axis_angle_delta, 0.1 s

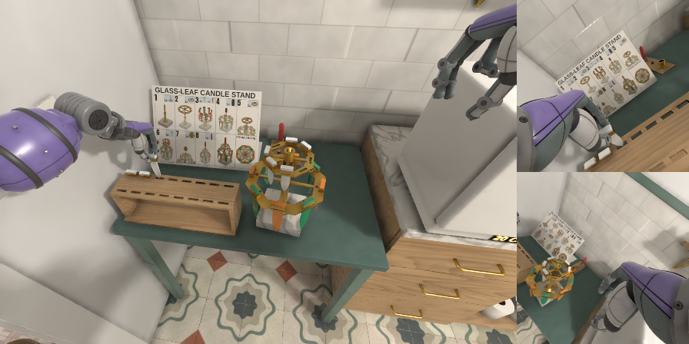R 459 -221 1243, 0 0 -100, 97 25 0, 41, tips 15 19 124, 23 75 125, 7 75 126, -10 40 66. L 571 385 965, 0 0 -100, -100 2 0, 7, tips 15 -34 124, 24 -56 126, 6 -56 126, -10 -42 57. Base. Camera 123 12 1400, 70 10 -71, 14 -99 0

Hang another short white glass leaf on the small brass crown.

right position: 0.0 0.0 0.0; thumb: 0.0 -0.1 0.0; index: 0.0 0.0 0.0; middle: 0.0 0.0 0.0; ring: 0.0 0.0 0.0
left position: -0.2 -2.3 3.4; rotation: -0.01 -0.02 -1.00 5.1; gripper: 0.0; thumb: 0.2 -1.4 -0.5; index: -0.2 0.8 -0.3; middle: 0.0 0.7 -0.3; ring: 0.0 -0.1 -0.2
